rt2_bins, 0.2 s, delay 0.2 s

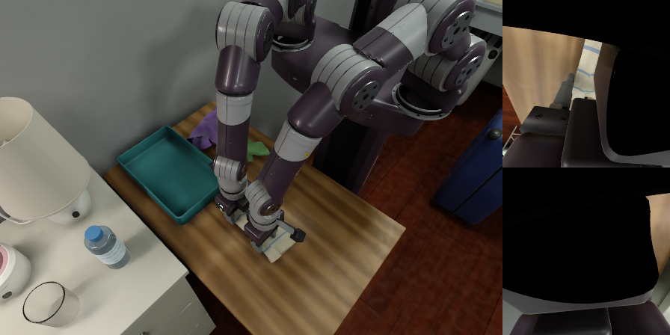R 445 -41 34, -1 0 -100, 100 0 -1, 43. L 453 69 33, -1 1 -100, -100 0 1, 45. Base. Camera 706 275 790, -43 -42 -80, -68 73 -2

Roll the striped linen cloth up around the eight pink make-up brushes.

0 130 128 127 128 128 128 139 130 128 127 128 128 128 132 128 128 128
